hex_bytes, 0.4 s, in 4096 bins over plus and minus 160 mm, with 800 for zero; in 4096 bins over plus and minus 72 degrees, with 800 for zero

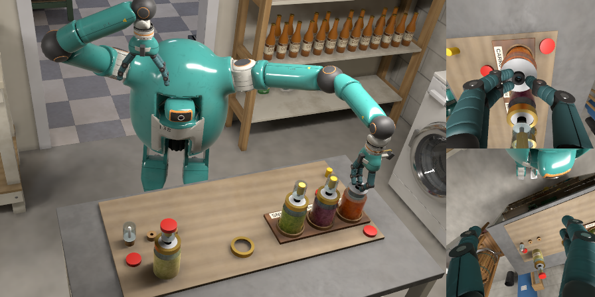R -163 862 1391, 0 100 0, 100 0 2, 126, tips 0 -75 146, 12 74 147, -12 74 147. L 566 1090 1222, -1 100 0, 25 1 -97, 17, tips 0 16 146, 12 -19 147, -12 -18 147. Base. Camera 1259, 7 63 78, 99 -10 0

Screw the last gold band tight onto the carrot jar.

8008008008008008000008008008008008008008008008008008008008008008006588009947F480067B80180068A7F4800800800
